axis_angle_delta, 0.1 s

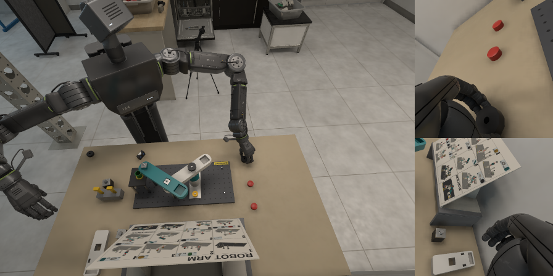R 401 -419 289, 0 0 -100, 97 26 0, 68, tips 13 -1 104, 17 79 105, 3 80 105, -11 80 102, -23 78 91. L 522 351 5, 0 0 -100, -100 -6 0, 30, tips 13 -19 104, 20 -63 105, 5 -62 105, -8 -33 49, -18 -33 44. Base. Camera 854 -67 899, -51 29 -81, 54 84 -3

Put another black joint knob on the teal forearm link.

right position: 0.0 0.0 0.0; gripper: 6.8; thumb: 0.0 0.0 0.0; index: 0.0 0.0 0.0; middle: 0.0 -0.1 0.0; ring: 0.0 0.0 0.0; little: -0.1 0.3 -0.1
left position: 0.0 -0.3 2.9; gripper: 1.6; thumb: 0.2 -2.2 -0.7; index: -0.1 1.3 -0.3; middle: 0.0 1.1 -0.4; ring: 0.0 -0.1 -0.1; little: 0.0 -0.1 -0.1
base: 0.0 0.0 0.0
